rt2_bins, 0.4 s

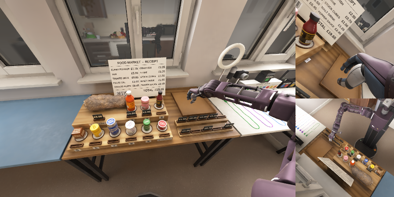R 571 -349 189, 9 -3 -100, 100 -1 9, 21, tips 12 23 105, 20 56 106, 5 56 105, -9 34 56, -18 33 50. Base. Head -8 40. Camera 135 -14 611, 75 -10 -65, -13 -99 0

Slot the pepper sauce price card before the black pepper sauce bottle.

0 100 71 97 133 131 129 189 128 128 128 128 128 128 128 128 128 128 128 128 128 128 128 128 128 128 128 128
